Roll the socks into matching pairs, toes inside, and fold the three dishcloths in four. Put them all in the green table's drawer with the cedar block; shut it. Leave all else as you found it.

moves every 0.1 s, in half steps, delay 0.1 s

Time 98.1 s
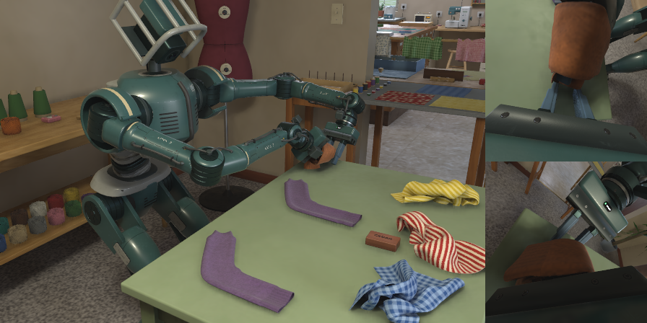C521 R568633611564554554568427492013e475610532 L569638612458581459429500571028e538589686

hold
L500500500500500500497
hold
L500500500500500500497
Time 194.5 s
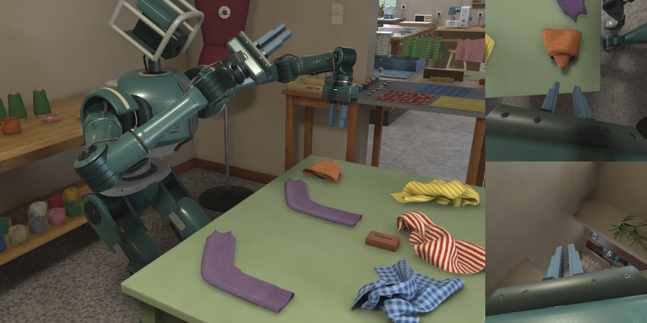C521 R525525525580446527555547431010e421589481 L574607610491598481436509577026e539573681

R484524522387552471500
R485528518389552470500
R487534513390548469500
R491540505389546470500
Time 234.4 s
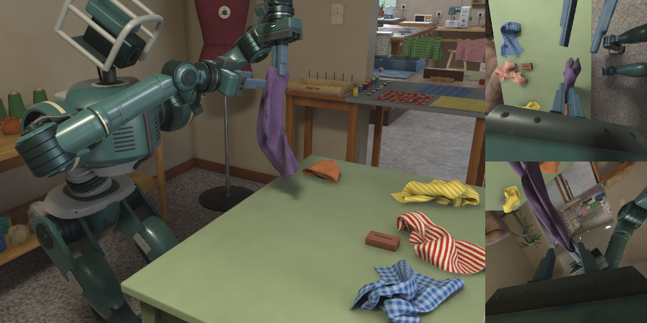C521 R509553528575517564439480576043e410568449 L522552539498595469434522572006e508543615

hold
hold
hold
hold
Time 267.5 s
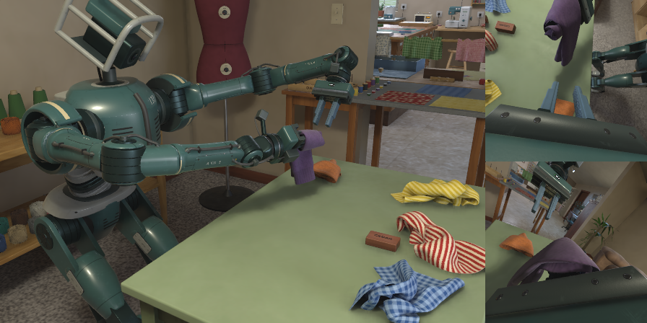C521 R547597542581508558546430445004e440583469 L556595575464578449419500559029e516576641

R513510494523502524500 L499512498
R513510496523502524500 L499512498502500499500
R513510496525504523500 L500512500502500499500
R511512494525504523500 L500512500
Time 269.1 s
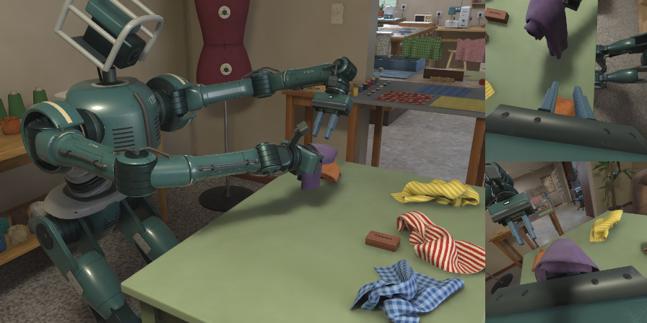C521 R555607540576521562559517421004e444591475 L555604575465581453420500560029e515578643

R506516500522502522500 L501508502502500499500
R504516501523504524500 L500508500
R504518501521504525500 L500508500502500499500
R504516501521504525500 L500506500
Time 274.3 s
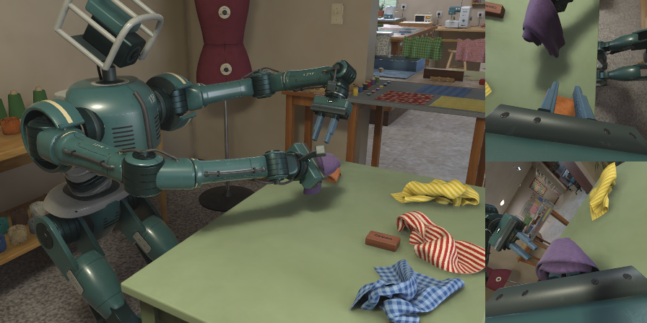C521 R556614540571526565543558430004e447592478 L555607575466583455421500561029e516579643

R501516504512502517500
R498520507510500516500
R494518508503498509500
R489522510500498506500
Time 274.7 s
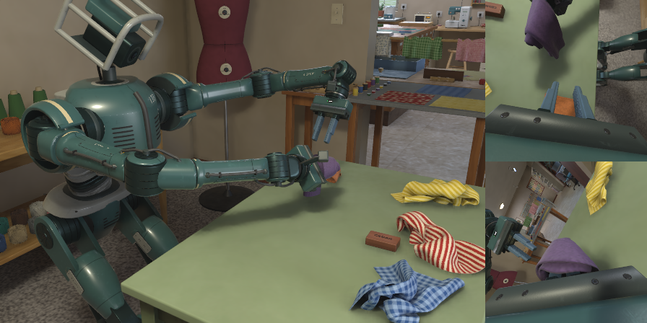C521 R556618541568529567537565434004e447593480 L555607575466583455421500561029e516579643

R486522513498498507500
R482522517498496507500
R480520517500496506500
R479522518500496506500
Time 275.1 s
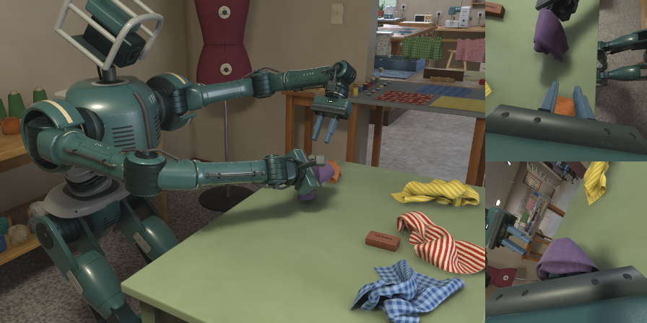C521 R552622544565533568535566434004e447593479 L555607575466583455421500561029e516579643

R479522518500498506500
R479520518500498506500
R479518518499496504500
R482516515499496504500
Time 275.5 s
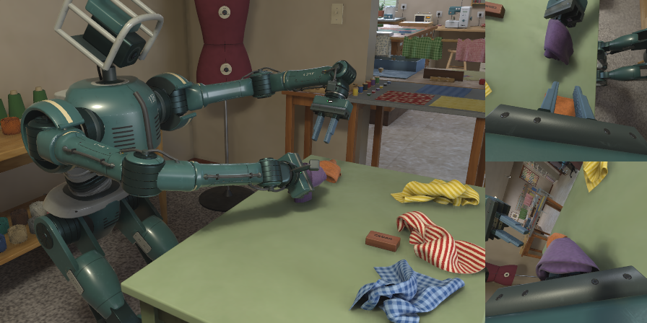C521 R548627548563536569534567434004e446593478 L555607575466583455421500561029e516579643

R482518515500498506500
R480516515500498506500
R480516517500496506500
R482514517499496504500
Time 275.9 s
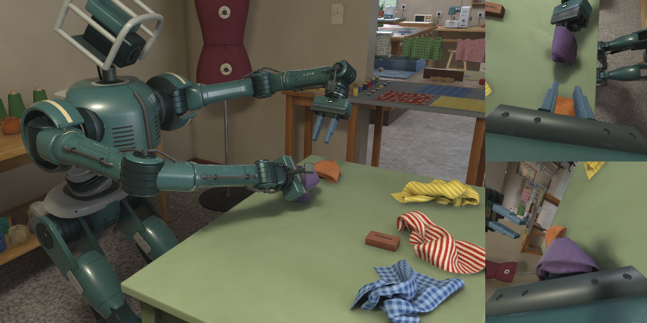C521 R544630551560538570533568435004e446592477 L555607575466583455421500561029e516579643

R480516517499496504500
R480514515499498504500
R480512515500498506500
R480512515500496506500
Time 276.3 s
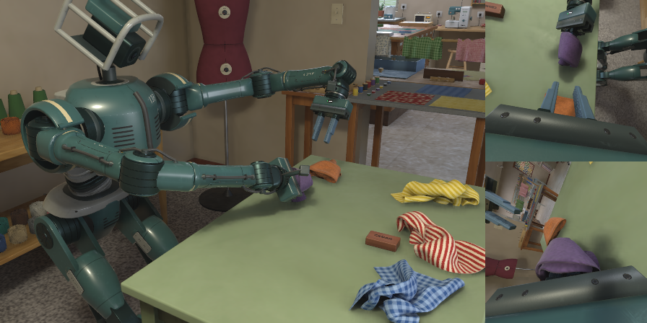C521 R540633554557541571532569435004e446591477 L555607575466583455421500561029e516579643

R480512515499496504500
R486508509
R495502504501500502500
hold
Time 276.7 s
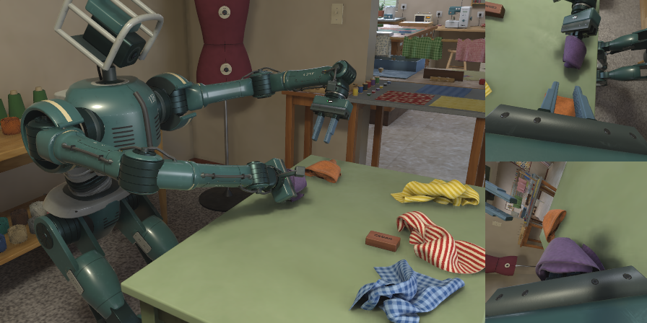C521 R537635556555542572532570435004e446591477 L555607575466583455421500561029e516579643

hold
hold
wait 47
L492512494503500497510
L483524487505500496518
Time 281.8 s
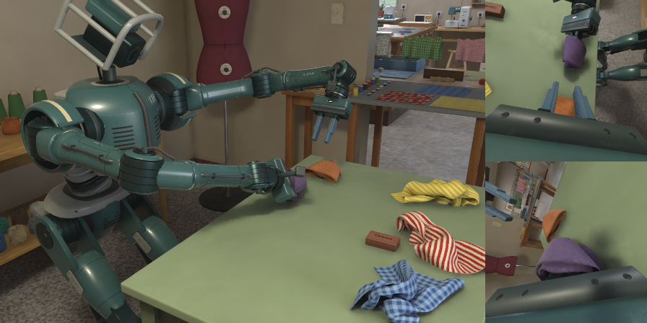C521 R537635556555542572531570435004e446591477 L555608574466583456421500561032e515579643

L477534482505500496500
L474538479503500497514
L470542479503500497500
L469542477505500496508
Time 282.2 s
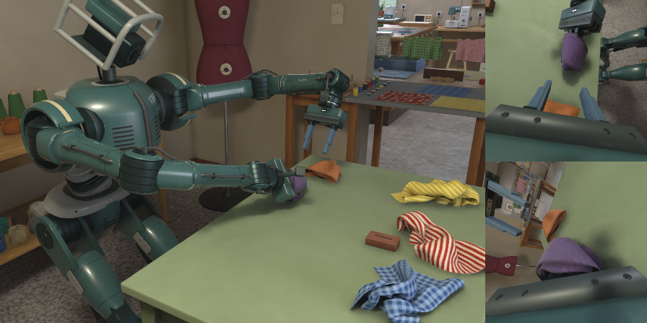C521 R537635556555542572531570435004e446591477 L549615570469585459421500561055e515581646

L469542477505500496500
L471540478505500496509
L477534482503500497500
L480528486503500497500
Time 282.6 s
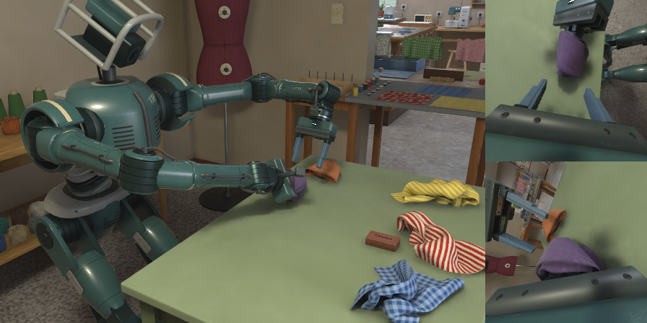C521 R537635556555542572531570435004e446591477 L544624566471588462421500561072e514584646

L489516491
hold
L500500500
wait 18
L494514494500500500497
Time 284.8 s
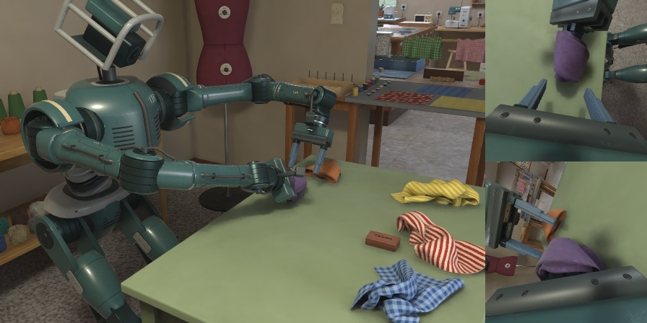C521 R537635556555542572531570435004e446591477 L542626564472588462420500561072e514584646

L489530485500500500496
L484542478
L482542477
L485536480
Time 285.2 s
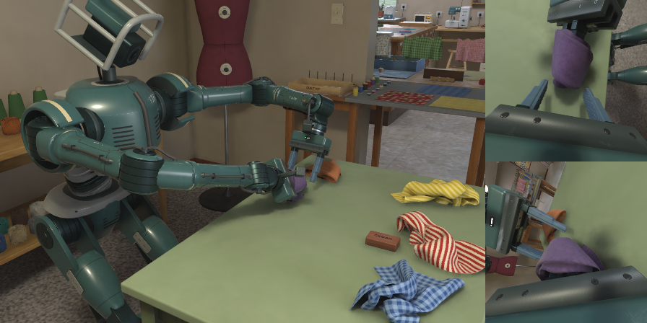C521 R537635556555542572531570435004e446591477 L539633561472588463421500561068e515587645

L491526486e503502495
L496514493
L497504497500500500497
hold
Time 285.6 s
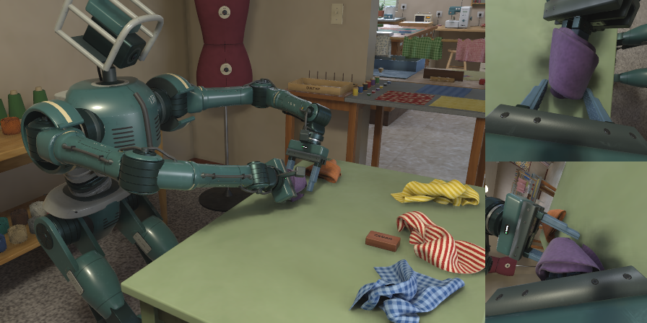C521 R537635556555542572531570435004e446591477 L538637559472588462420500561067e515587644

L500500500500500500495
hold
L500500500500500500495
hold
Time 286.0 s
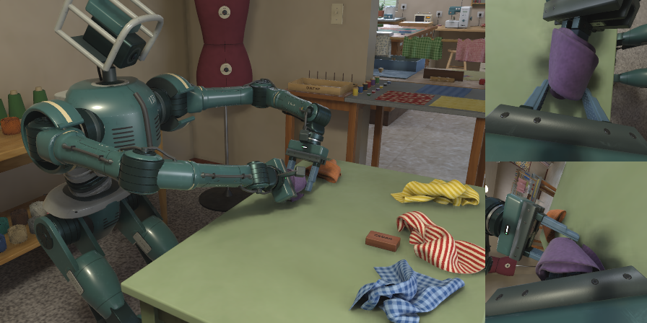C521 R537635556555542572531570435004e446591477 L538637558472588462420500561057e515587644

L500500500500500500495
hold
L500500500500500500495
hold
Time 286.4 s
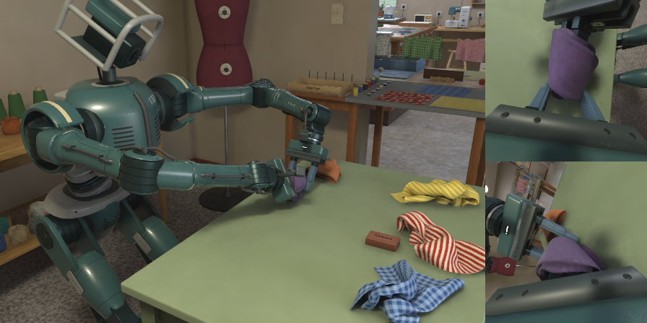C521 R537635556555542572531570435004e446591477 L538637558472588462421500561047e515587644

L500500500500500500495
hold
L500500500500500500495
hold
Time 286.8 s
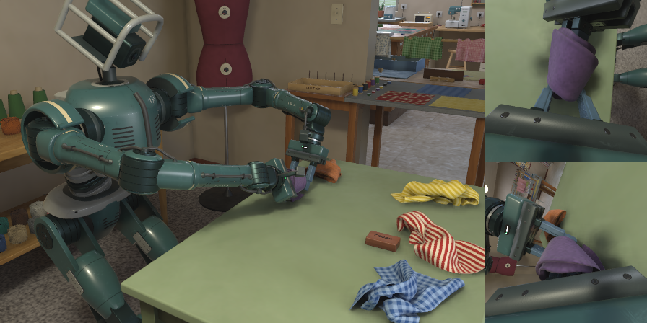C521 R537635556555542572531570436004e446591477 L538637558472588462420500561037e515587644

L500500500500500500495
hold
L500500500500500500495
hold
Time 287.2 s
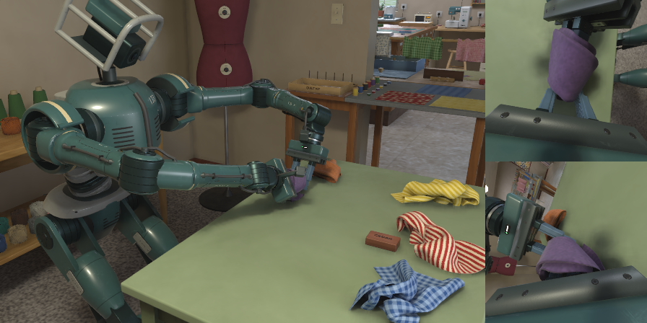C521 R537635557555542572531570436004e446591477 L538637558472588462420500561028e515587644

L498500501500500500495
hold
L498500501500500500495
hold
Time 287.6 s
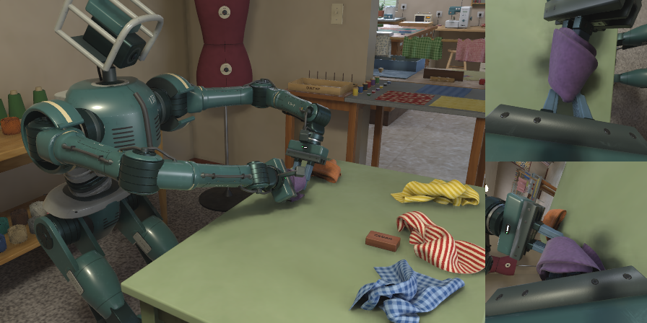C521 R537635556555542572532570436004e446591477 L538637559472588462420500560020e515587644

L500498500500500500495
hold
L497498499500500500495
hold
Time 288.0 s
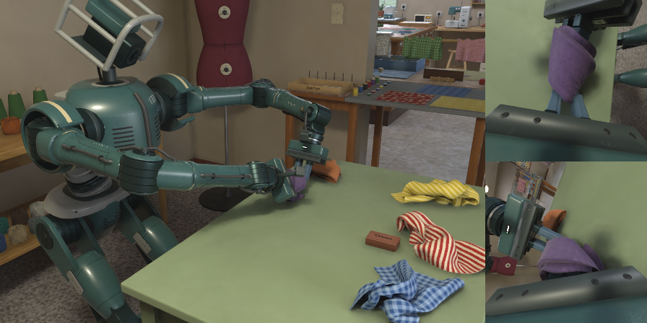C521 R537634556555542572532570436004e446591477 L538637559472588463420500560012e515587644

L499498498500500500497
hold
L499498498498502501497
hold
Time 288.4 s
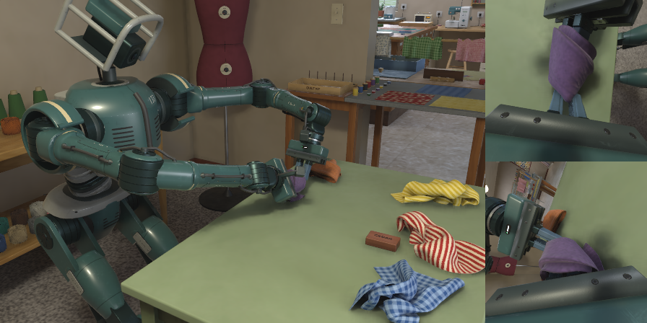C521 R537634556555542572532570436004e446591476 L538637559472588463420500560009e515587644

hold
hold
L497500499500500500497
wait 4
R501502502500502500510
R501502502500502500506
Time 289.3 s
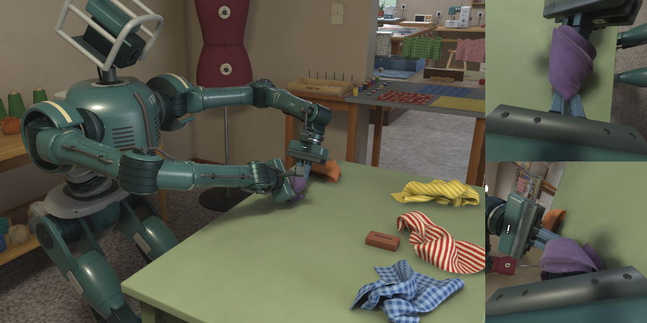C521 R537635556555542572532570435007e446591476 L538637559471588463421500561008e515587644

R501500502
L499498498
R499498503
R497498499500498500500
R494496494
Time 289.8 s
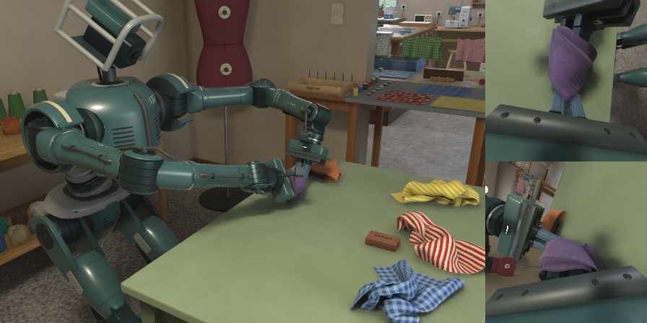C521 R537634556555542572531570435009e445591476 L538637559471588463421500561008e515587644

R489494487
R485492482499500498500
R482490477
R481490475e483482476
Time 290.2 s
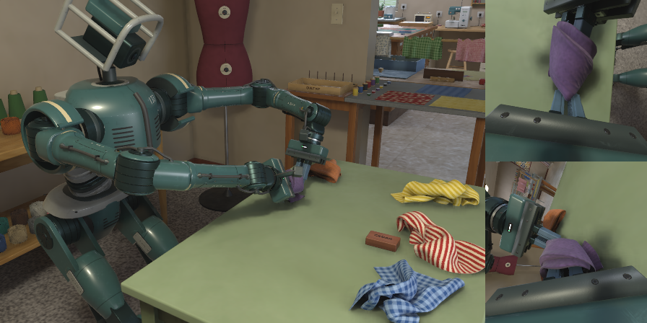C521 R534633553555542572532569435009e443589472 L538637558471588463421500561007e515587644

R481490475497498499500e482480477
R482492477
R481492475
R479494475499498498500
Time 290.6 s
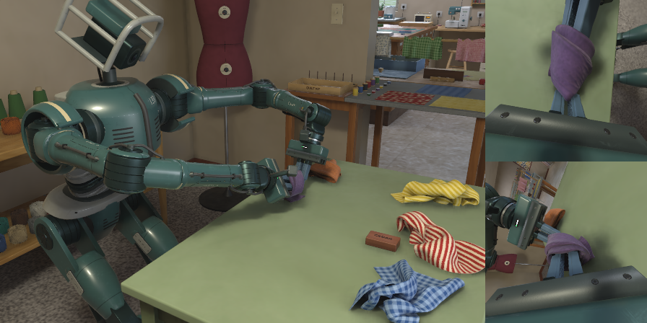C521 R530631548555542572533568435010e439586468 L538637559472588463421500561007e515587644

R480492473
R478494474497498499500
R478492474
R480494473499498498500
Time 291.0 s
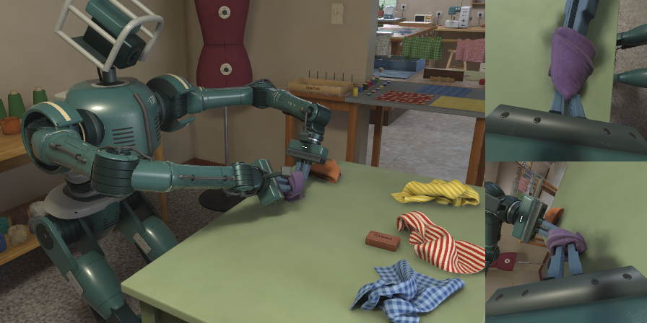C521 R526630542555543572535567434010e434585462 L538637559472588463421500561007e515587644

R481494475499498496500
R482496477
R485494482
R489496487497500499500
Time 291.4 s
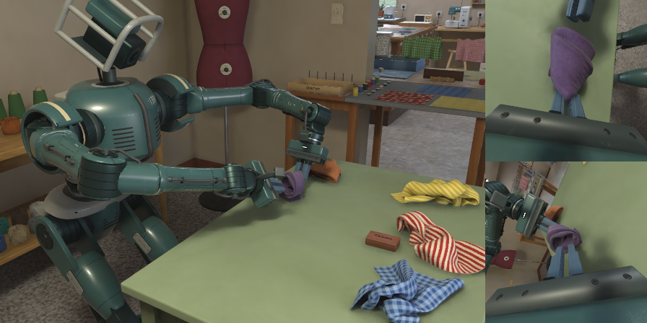C521 R522629537555542572536566434010e429585458 L538637559472588463421500561007e515587644

hold
R499500498
hold
hold
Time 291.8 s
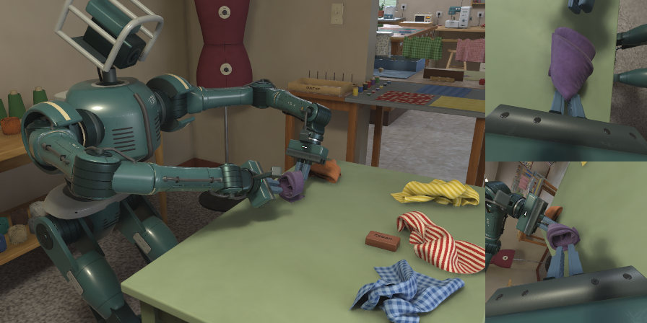C521 R521628536555543572537565433010e429584458 L538637559472588463421500561007e515587644

R496490493497498497500 L500502500
R490480484494498494500 L500506500500500500507
R489470479490498491500
R487468479489498491503 L501502502500500500516
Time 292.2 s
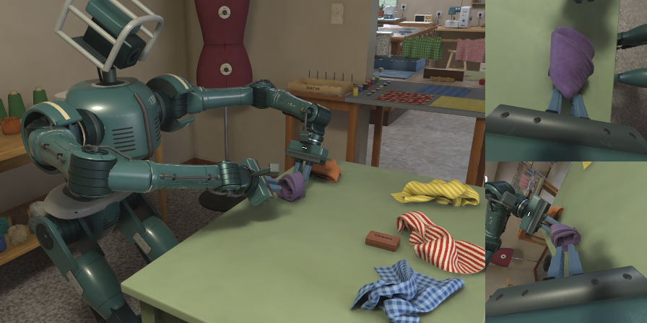C521 R519625533556543571540561431010e426581456 L538637559471588463421500561014e515588644

R486468477484498491500
R485468475481498487505 L504498505500500500508
R487468473478496486500 L510494511
R485468469477496489503 L515486518
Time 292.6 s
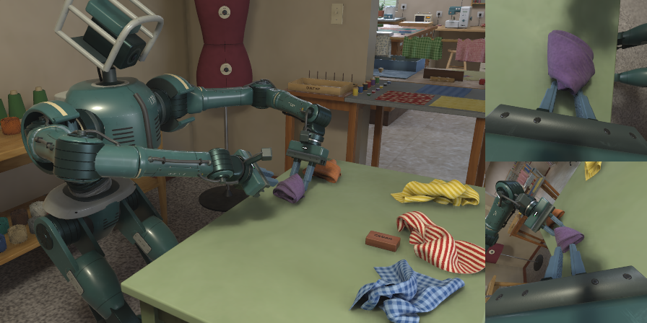C521 R517618528559547566546548425015e421572454 L539637560471588463421500561031e515587644

R487466467477496489500 L516478522
R487464468477496489503 L518472521499500498500
R488464466477496489500 L515468512499512492500
R488462464477496487500 L511464501501524483503
